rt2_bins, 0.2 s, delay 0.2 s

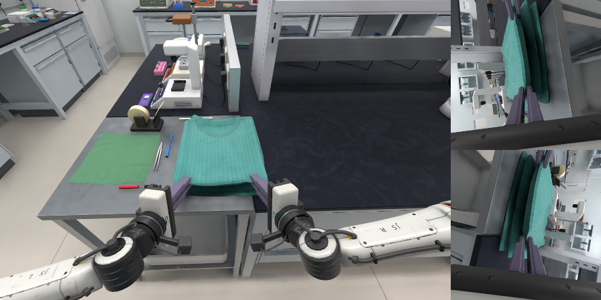R 488 -85 919, 87 27 -40, 40 8 91, 7. L 478 113 919, 89 -23 -39, -41 -2 -91, 7. Base. Head 0 45. Camera 152 1 1375, 71 0 -70, 0 -100 0

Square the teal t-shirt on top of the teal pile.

0 128 128 128 128 128 128 246 128 128 128 128 128 128 245 128 128 128 128 128
